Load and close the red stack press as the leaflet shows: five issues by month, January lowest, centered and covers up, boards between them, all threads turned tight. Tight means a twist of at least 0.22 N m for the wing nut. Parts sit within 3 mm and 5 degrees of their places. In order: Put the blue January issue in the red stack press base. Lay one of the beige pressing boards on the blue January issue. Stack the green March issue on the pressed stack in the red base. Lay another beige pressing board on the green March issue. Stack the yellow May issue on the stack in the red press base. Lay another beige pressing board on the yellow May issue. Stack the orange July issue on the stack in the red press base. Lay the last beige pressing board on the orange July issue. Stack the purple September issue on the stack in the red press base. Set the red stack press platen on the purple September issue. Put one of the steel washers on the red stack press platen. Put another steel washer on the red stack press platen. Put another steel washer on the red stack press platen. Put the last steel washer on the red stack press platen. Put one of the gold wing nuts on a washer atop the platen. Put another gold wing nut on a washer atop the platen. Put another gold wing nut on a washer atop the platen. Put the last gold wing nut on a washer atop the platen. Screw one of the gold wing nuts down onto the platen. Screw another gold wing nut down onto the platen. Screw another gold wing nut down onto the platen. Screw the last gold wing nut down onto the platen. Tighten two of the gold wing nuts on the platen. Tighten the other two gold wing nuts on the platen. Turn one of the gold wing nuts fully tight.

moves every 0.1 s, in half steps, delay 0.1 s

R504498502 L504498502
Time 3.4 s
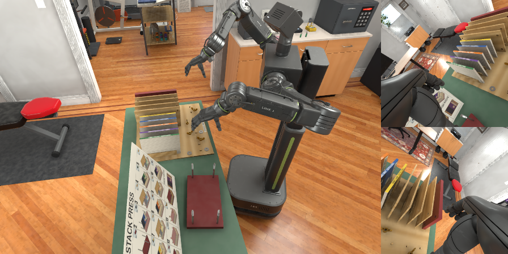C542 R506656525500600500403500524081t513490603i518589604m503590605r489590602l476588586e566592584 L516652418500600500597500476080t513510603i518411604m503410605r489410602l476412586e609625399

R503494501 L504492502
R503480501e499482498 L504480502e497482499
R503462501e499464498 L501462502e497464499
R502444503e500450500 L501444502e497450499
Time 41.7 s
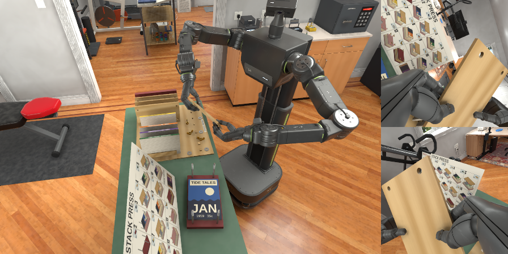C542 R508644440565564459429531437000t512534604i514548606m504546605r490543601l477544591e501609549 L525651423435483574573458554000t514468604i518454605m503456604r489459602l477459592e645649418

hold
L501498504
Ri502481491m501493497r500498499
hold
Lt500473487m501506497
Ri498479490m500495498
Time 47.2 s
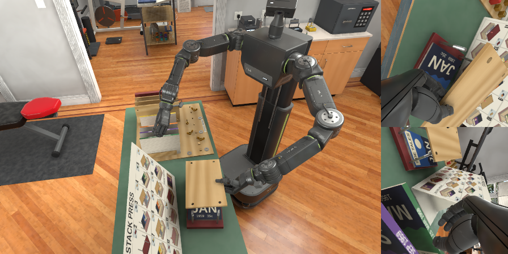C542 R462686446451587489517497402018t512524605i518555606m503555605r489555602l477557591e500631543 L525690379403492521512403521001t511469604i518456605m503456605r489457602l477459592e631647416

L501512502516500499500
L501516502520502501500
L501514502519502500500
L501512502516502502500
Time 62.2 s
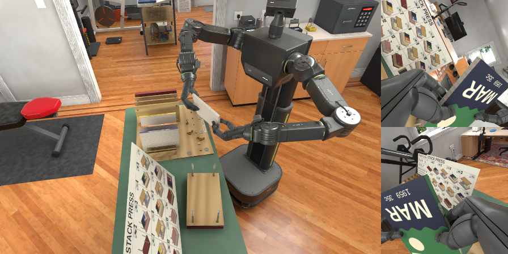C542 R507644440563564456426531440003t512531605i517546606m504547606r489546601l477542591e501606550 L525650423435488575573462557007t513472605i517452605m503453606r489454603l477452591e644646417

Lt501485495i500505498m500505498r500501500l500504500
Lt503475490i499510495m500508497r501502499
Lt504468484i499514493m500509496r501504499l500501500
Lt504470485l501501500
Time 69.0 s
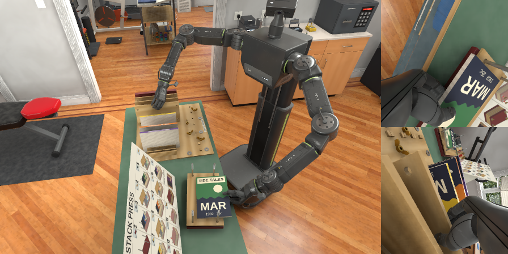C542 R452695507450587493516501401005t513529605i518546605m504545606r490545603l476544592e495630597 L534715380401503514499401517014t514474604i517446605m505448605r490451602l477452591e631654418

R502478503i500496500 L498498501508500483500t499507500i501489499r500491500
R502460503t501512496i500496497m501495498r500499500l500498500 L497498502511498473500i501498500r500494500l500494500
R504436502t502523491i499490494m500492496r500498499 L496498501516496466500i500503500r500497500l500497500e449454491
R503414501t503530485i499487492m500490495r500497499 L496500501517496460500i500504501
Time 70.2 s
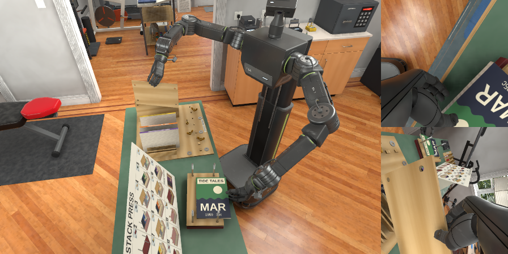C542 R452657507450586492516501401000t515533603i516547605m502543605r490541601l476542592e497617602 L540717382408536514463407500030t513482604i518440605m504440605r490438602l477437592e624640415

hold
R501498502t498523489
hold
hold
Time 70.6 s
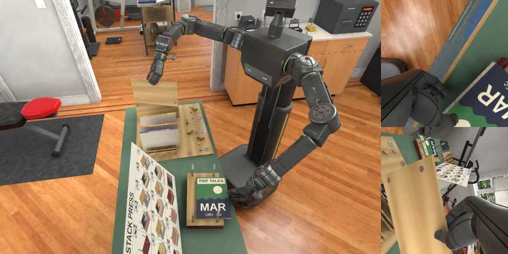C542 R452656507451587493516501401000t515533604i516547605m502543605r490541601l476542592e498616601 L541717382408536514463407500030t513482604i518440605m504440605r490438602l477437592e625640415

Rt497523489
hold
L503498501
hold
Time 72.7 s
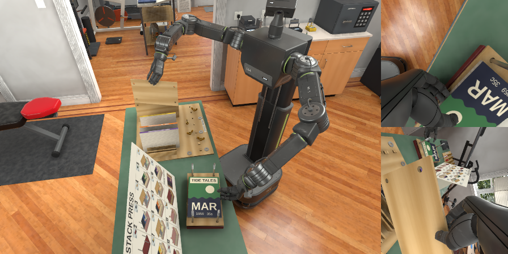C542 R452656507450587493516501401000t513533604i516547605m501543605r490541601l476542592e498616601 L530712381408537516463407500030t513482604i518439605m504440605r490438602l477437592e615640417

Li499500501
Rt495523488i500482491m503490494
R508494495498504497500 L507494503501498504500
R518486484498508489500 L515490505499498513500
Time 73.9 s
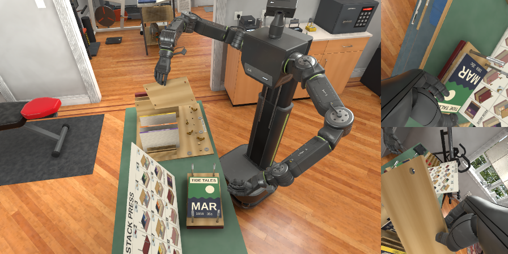C542 R470643484489599497483495402000t511531604i516545605m501543605r490542601l476542592e496607581 L539698382403493523511402516030t513482604i518439605m504439605r490439602l477437592e641646417

R556490432491544442500i499485493 L497416528446534549500t500498500r500501500l500501500
R554494436491544442500 L493406548446534545500t501492499i500503500m500502500
R554496436491544442500t497525488i498487494 L486394566447532539500t500499500i499500500m499500500r500502500l500502500
R552496437491542442500t498526488i497489495 L480386582449532536500t501492498i499504499m500503499e517482501
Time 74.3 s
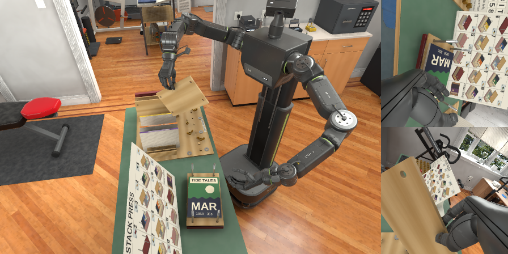C542 R481641471522597490457500410000t510530604i519543604m501543605r490542601l476542592e497605570 L539684387414477546543419539028t513480604i518440605m504440605r490440602l477438592e646651419

R552498437491544442500i496491495 L478382591451530532500t500501500i500501500m500502500l500502500
R552498437491544442500 L478384591452528529500t500496500i500502500r500501500
R555500438490542444500t502526488i499488494r500496498e507506460 L480400580459524525500t500491498i500505499m500502499
R558502438491538449500i500486493e509504458 L486424562467520519500t499502500i500499500m500500501l500501500
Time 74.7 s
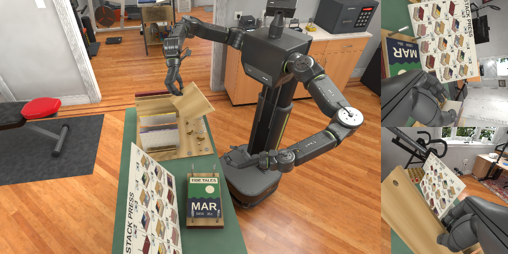C542 R491641459550583476438515423001t508530604i516544604m501543605r490543601l476542592e498606562 L536665402428478566564443550022t513477604i518442605m503442605r490441602l477440592e649647419

R557506441492530458500e510504457 L491448542480514513500t499504501i500500501m500500501
R555512445495522470500 Lm500500501
R548512452496514483500t504526488i499487494r501498499 Lt500503501
R538512466 L501496504498500501500
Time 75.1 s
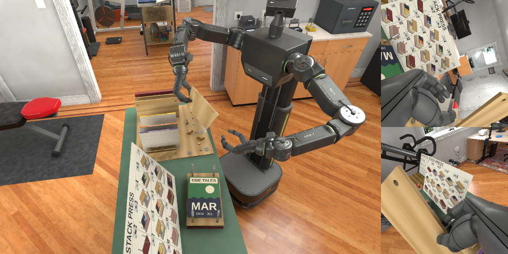C542 R501641447564567461430529435000t508530604i518544604m501543605r489542601l476542592e499607555 L535655410437482575574456552022t512477604i517443605m503443606r490442602l477441592e649645418

R525508479 L501498504498500501500
Rt504527488i497489494r501497498
hold
hold
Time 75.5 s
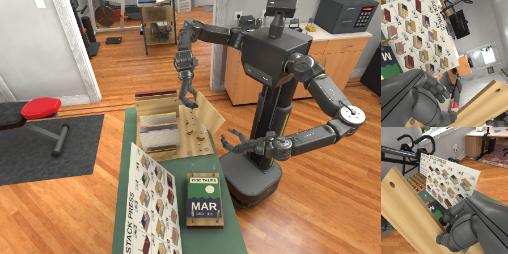C542 R506643442564565459429531437000t509530604i519543604m502542604r490542601l476542592e501607551 L535654410437483576574457552022t512478604i517443606m503443606r490442602l477441592e649645418

R502498503499500498500t505527488i500486493r500498499
R502498503
hold
Ri502485493r500501500 L497506509505500504500
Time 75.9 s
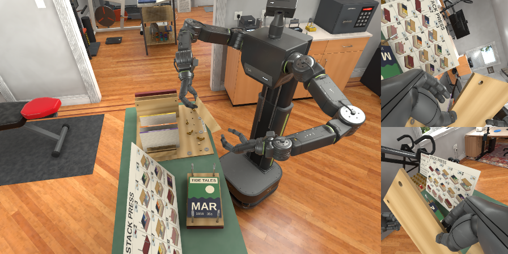C542 R506643442565564459429531437000t510530604i515545604m502542604r490541600l476542592e501607551 L535654410437483576574457552022t512478604i517443606m503443606r490442602l477441592e649645418

L492516517509500511500
Rt501526488m503492496r500501501 L485530529516498518500
L480540535520496523500e480576518
Rt501526487m501493496 L477542539524496525500e477594527
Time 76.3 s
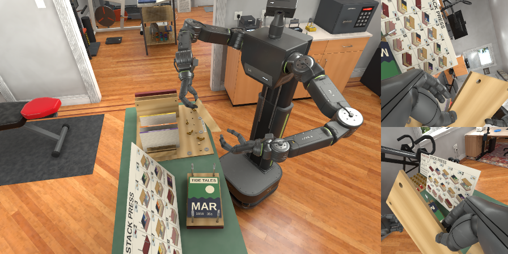C542 R506643442565564459429531437000t510531604i515545604m503542604r490541600l476542592e501607551 L533657412438476575576459550022t512478604i517443606m503443606r490442602l477441592e648649419

Rt503527487m498496498r500499500 L476540540523496524500e471598533
Rr501497499 L474522541516496518500e475580531
Rt505527488m501493497 L472502542509498511500t500498500i500502500m500502500r500502500l500503500e475556524
L469484544t501495499i500504499m500502499r500503500e475534514
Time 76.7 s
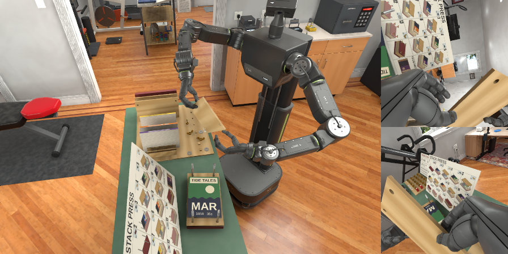C542 R506643442565564459429531437001t509530604i515544604m503544605r489543601l476542592e501607551 L529663418441459569580463546022t512478604i517443606m503443606r490442602l477441592e644664424

L468478542t500498500i500503500m500503500r500501500l500502500e475524509
L474478534t500496500i500506500m500505500r500504500l500505500
Rt506527487m499494497 L482484524r500504500
L491490515t500497500i500506500m500505500l500505500
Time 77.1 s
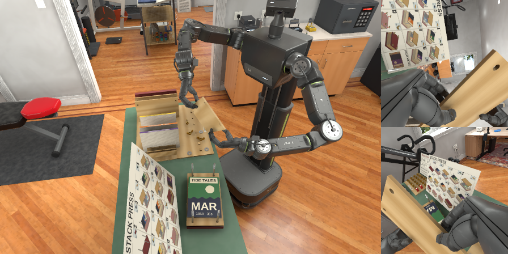C542 R506643442565564459429531437001t509530604i515544604m505544605r490543601l476542592e501607551 L524660425442456568581464546016t513475604i517447606m503446605r490444602l477444592e641669426

L497494509t500496500i500506500m500506500r500504500l500505500
Li500506500r500504500l500505500
Rm501493497 Lt500496500i500506499m500506499r500504500l500505500
Lt500498500i500504499m500506499r500504500l500505500
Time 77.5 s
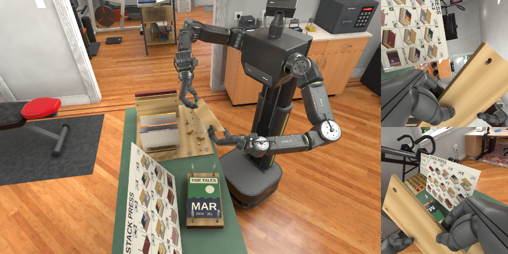C542 R506643442565564459429531437001t510531604i515544604m503543605r490542601l476542592e501607551 L523659426442456568581464546005t513471604i517454606m503453606r490450602l477451592e640669426

Lt501489496i500507497m500503498r500509500l500507500
Rt506526488r500497498 Lt503477490i499512495m500504497
Lt504470484i499515492m501506496
Li498516492r501504498
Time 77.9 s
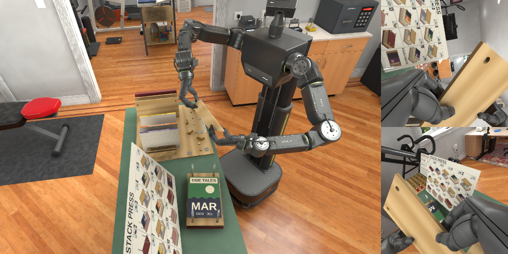C542 R506643442565564459429531437001t511531604i515545605m504543605r490541601l476542592e501607551 L523659426442456568581464546001t513470604i518456605m503456605r489457603l477457592e640669426

Ri502484492m500494497r500501500 Li499518491m501507497r501505498
Rt502526487r500501501 Lt502473486i499519491m500507497
Lr501504498
Lr501504498
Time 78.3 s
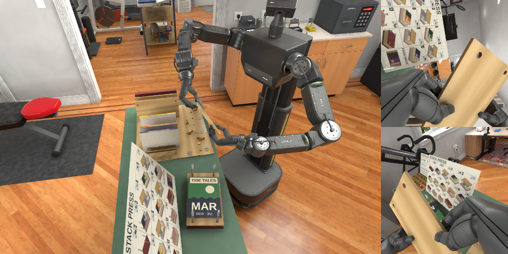C542 R506643442565564459429531437000t512531604i516545605m503543605r490540600l476542592e501607551 L523659426441456568581464546000t514468604i518455606m504456605r489458603l477459592e640669426

hold
L501498504
hold
L499498506m500506497l501501499
hold
L501498504
hold
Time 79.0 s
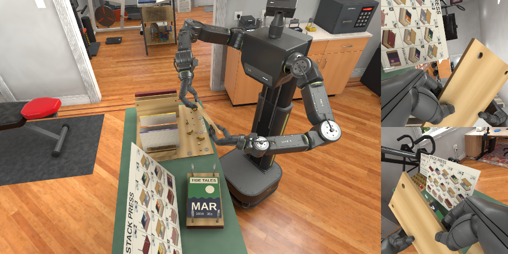C542 R506643442565564459429531437000t512531604i516546605m503543605r490541601l476542592e501607551 L522659426441456568581464546000t514468604i519455606m503456605r490458602l477459591e640669426

hold
Rt500513495i501491496m500497498
Rt501500500i500499500m500499500
Rt500499500i500501500m500501500r500501500l500501500
Rt500499500i499502500m500502500r500502500l500502500 L501498504
Rt500499500i499502500m500503500r500503500l500503500
Rt500498500i499503500m500503500r500504500l500504500
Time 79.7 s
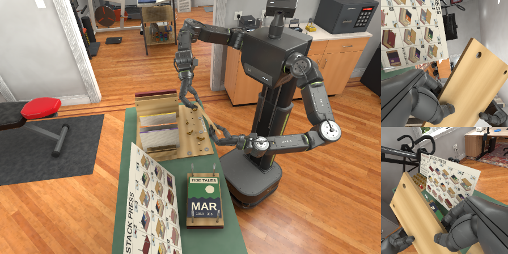C542 R506643442565564459429531437004t513529604i516548605m503544605r490541600l476542592e501607551 L522659426441456568581464546000t514468604i519455606m503456605r490458602l478459591e640669426

Rt500494500i500507500m500509500r500510501l500511500 Lt500473486i497519491m501505498r500505498l500499500
Rt500495500i501506500m500509500r500510501l500511500
Rt500497500i502504500r500509501l500508500
Rl501505500
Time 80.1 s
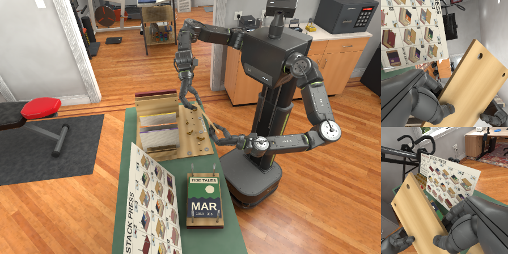C542 R506643442565564459429531437015t513525604i516554605m503552605r490550601l476552592e501607551 L522659427441456568581464546000t514468604i518455606m504456605r489459602l478459591e640669426

hold
Rl500502500
Li498520490r502505498
R501498504
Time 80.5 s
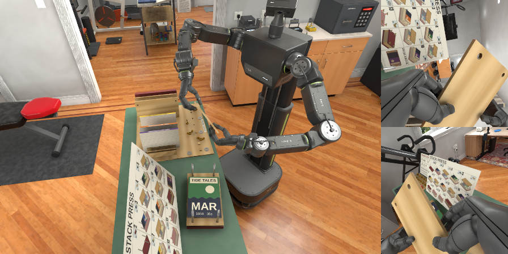C542 R506643442565564459429531437018t513524604i517555605m503555605r490555602l477557592e501607551 L522659426441456568581464546000t514468604i518455606m504456605r489459602l478458591e640669426

R495492508 L502498503
R487484513 L503500501e496510505
R474478522501498504500 L506504494502498499500e497512507
R460476531501494509500 L511510483505498497500e503512508
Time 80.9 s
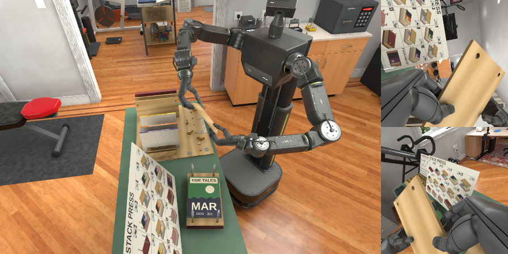C542 R504642443565564459429531437018t513524604i517555605m503555605r490555602l477557592e501607551 L523659426441456568581464546000t514468604i517455606m504457605r490460602l478458591e640670426

R451486542503484522500 L511518466511494488500e508500502
R442506550504472536500 L512528449516490477500e511482491
R436528559505462552500 L508536435524486468500
R433544565507454562500 L504542426529482460500t499473486m500503498r500503498
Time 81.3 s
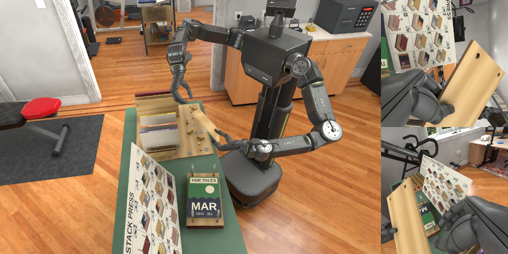C542 R495641450559574467432522430018t513524604i517555605m503555605r490555602l477557592e499607555 L524663419435457563575453546000t514468604i517455606m504457605r490460602l478458591e642670426

R431552569507450569500e485516536 L502544422531482456500
R431558569508448571500e487514539 L502544420533480455500
R432560571508448571500 L505544420531480456500
R433562573509448573500 L505546420529480457500
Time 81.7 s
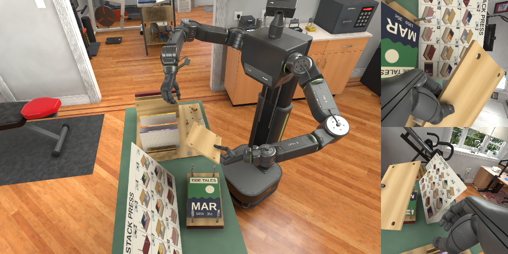C542 R482651461531594484451501413018t513524604i517555605m503555605r490555602l477557592e497610562 L523672405419466548556428542000t514468604i517455606m504456604r490460602l478458591e642659421

R433562573509448573500 L506550422528482458500
R433562573509448573500 L507552424527482461500
R433562573508448571500 L508552428527482461500
R433564573508450571500e492526553 L506550432526484464500
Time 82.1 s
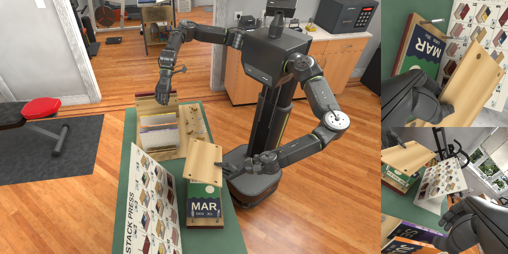C542 R469662474492599493482492402018t513524604i517555605m503555605r490555602l477557592e494614571 L524682391408480534532411533000t514468604i517455606m504456604r490460602l478458591e638651418

R439564568508454567500 L505542442522486469500
R448564560507460558500 L503532457515490476500
R463562546506470542500 L501518473509492485500
R478558529504482524500 L501508487
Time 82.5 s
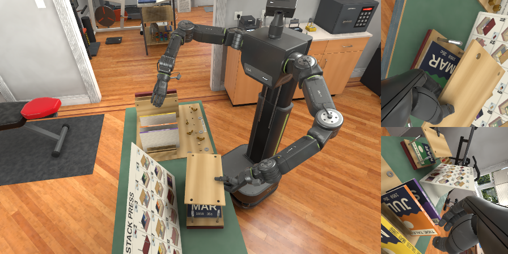C542 R458673484457590490512495401018t513524604i517555605m503555605r490555602l477557592e493619581 L524689380404493526513404523000t514468604i517455606m504456604r489460602l478458591e630648416

R490554514502490511500
R497550507501496504500
R502544503 L504498502500500500500
R502534503 L502498503
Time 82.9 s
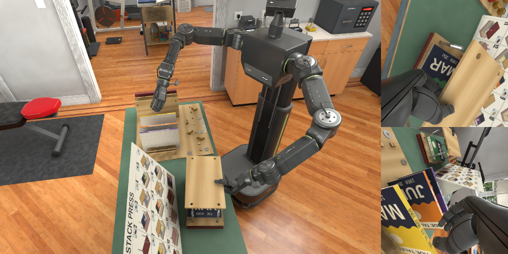C542 R455682487451587489518497402018t513524604i517555605m503555605r490555602l477557592e493624583 L524690379403495524511403522000t514468604i517455606m504456604r489460602l478458591e629647416

R502522503 Lt499474486m499503499
hold
hold
hold
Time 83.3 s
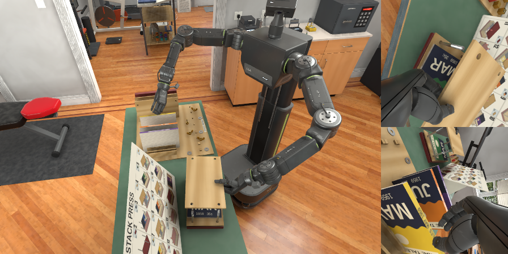C542 R455686487451587489518497402018t513524604i517555605m503555605r490555602l477557592e493626582 L524690379403495524511403522000t513468604i517455606m503456605r489459602l478458591e629647416

hold
L503504501502500496500
L503510498506498491500
L502514496508498487500
L502514496507498488500
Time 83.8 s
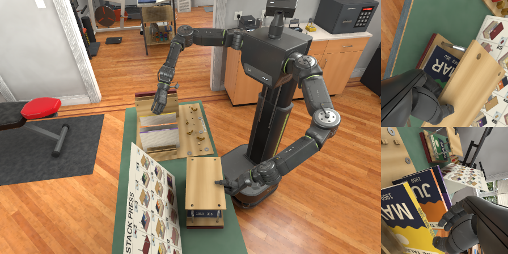C542 R455686487451587489518497402018t513524604i517555605m503555605r490555602l477557592e493626582 L525692379403497524508402520000t513468604i517455606m503456605r489459602l478458591e628647416

L502510499505498492500
L501504502t498474487i499521489m501503499
L501498502502500499500
hold
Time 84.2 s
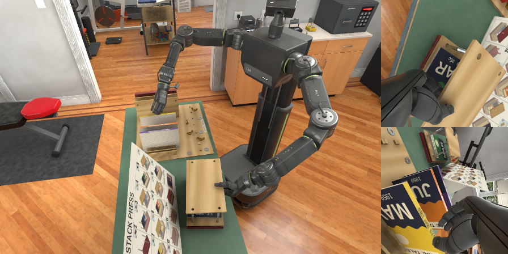C542 R455686487451587489518497402018t513524604i517555605m503555605r490555602l477557592e493626582 L525694378403501523503402517000t513468604i517455606m503456605r489459602l478458591e626646416

hold
Lt499473486i498519490r501505497
hold
L501498504504502499500
L501500504507502500500
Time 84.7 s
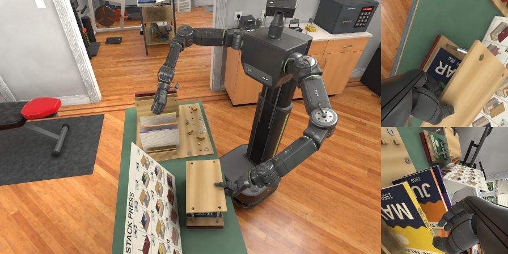C542 R455686487451587489518497402018t513524604i517555605m503555605r490555602l477557592e493626582 L525694378403501523503401517000t513469604i518456606m504456605r489459602l478458591e625646416

L501500504509504499500
L501500502509502499500
hold
hold
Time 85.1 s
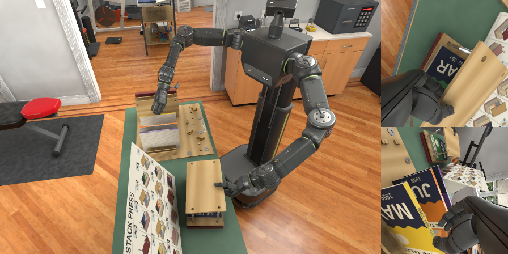C542 R455686487451587489518497402018t513524604i517555605m503555605r490555602l477557592e493626582 L524694378403501525502401511000t513469604i518456606m504456605r489458602l478458591e624647417

hold
L502496503502500503500
L502498503503500505500
L502498503507500507500
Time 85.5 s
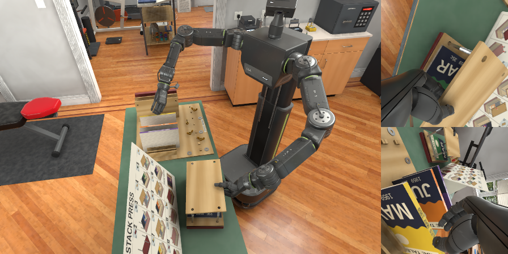C542 R455686487451587489518497402018t513524604i517555605m503555605r490555602l477557592e493626582 L525694378403500525503401510000t513469604i518456605m504456605r489458602l478458591e623647417

L502498503507500507500
hold
hold
L501496504501500502500
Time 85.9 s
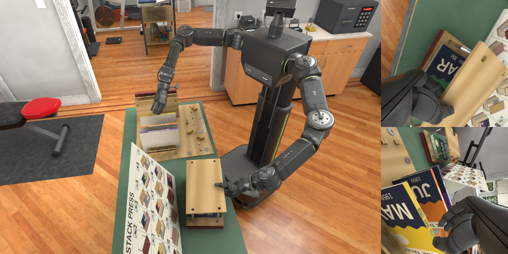C542 R455686487451587489518497402018t513524604i517555605m503555605r490555602l477557592e493626582 L525694378403496525506400507000t513469604i518456605m504456605r489458602l478458591e623649417

hold
Lt500472486m500502499
hold
L501498502
L501500502
L501502502501502502500
L501506502
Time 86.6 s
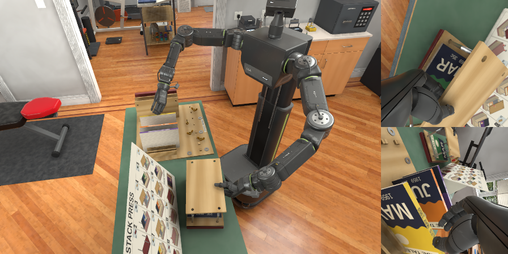C542 R455686487451587489518497402018t513524604i517555605m503555605r490555602l477557592e493626582 L525694378403496525506400506001t513469604i518456605m503456605r489458602l478458591e623649417

L502512503
L502518503
L502518503
L501516504
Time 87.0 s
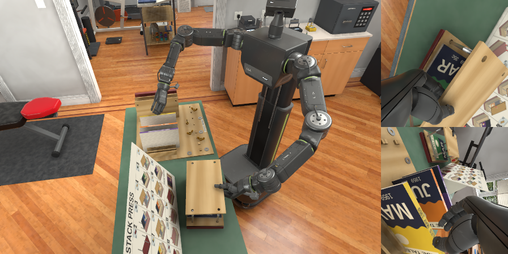C542 R455686487451587489518497402018t513524604i517555605m503555605r490555602l477557592e493626582 L525697378404495526507400506001t513469604i518456605m503456605r489458602l478458591e622651418

L501510504
hold
hold
hold
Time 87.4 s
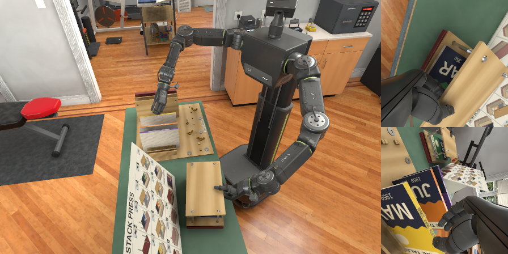C542 R455686487451587489518497402018t513524604i517555605m503555605r490555602l477557592e493626582 L524699378404495526507400506001t513469604i518456605m503456605r489458602l478458591e621652418

R501504502 L502506503
R501510502 L501514502t499479491i498514493m500501500r501505498
R501522502e498508487 L501524502t500492498i499505498r501502499
R501532502498502501500e498512487 L501528502t500501500i499499500m500499500r500499500
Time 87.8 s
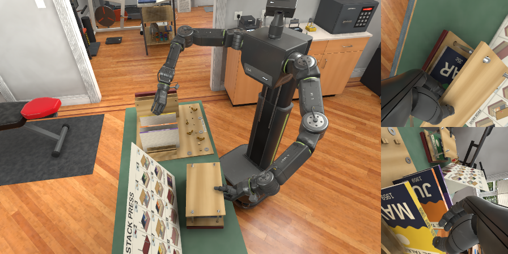C542 R455687487451587489518497402018t513524604i517555605m503555605r490555602l477557592e493626582 L524701378404495526507400506001t512470604i520457605m503456605r489458602l478458591e620653419

R501540502e500514488 L501522504501500497500i498498500r500499500l500498500
R504542502 L501512504501500490500t500501499i500498500m500498500r500498500l500497500
R504534502500500500500 L501504504500498478500t500501499i500497500m500497500r500497500l500496500
R504524502t500503500i500498500m500497500r499498500l500496500 L499498506500498467500t500504500i500492500m500493500r500494500l500495500
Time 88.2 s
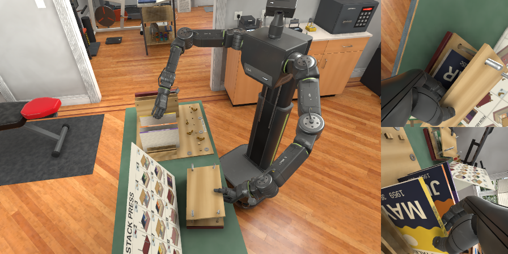C542 R455694487451586489517497402018t513524604i517555605m503555605r490555602l477557592e492629581 L524705378403498526504400505005t513472604i519454606m503454605r489456602l478456591e618655420

Rt500505500i500495500m500495500r499496500l500494500 L499496506499498458500t500508500i500487500m500490500r500486500l499488501
Rt500505500l500494500 L499496506498498453500t500505500i499491499r499486501
Rt500505500i500495500m500495500r500496500l500494500 L501498504499498451500t500503500i499496500r500490499l499491500
R501500502t500505500i500495500m500495500r500496500l500494500 L504502502499496451500m500498500r501498500l500495500
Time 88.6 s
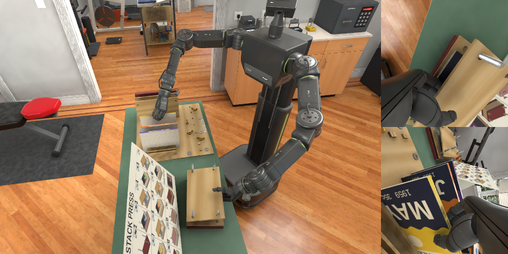C542 R455697487451586489517497402010t513528605i517550605m503550605r489551602l476551592e492630580 L524706378405521525480402506022t512478604i518443605m503444605r489442603l477445592e614649418

Rt500505500i500495500m500495500r500496500l501494500 L507506503499496451500
Rt500502499i500499499m500499499r500495500 L511508502498496453500
R502496503t501513495i500495497m501498498r500494500 L514508503498498463500r500501500
R501492504t503524489i500490495m501495497r501498499 L518508502498498475500
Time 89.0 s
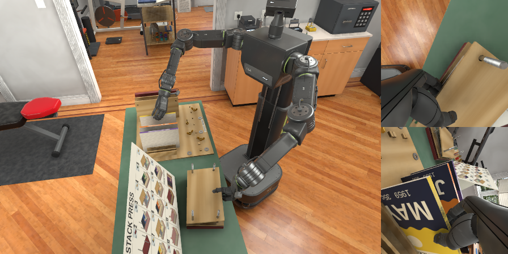C542 R455697487451586489517497402006t513529605i517548605m503548605r489547602l477545592e492630580 L526708378415547523453412506023t513478604i518443606m503443605r490442602l477441592e606643420

R502476503t504530485i499486494m501493497r501496498 L522508505500500486500
R504458502r501494498 L527510504r500501500
R506434501t503527486r501495498 L531508504
R506414501m500492496 L532506505
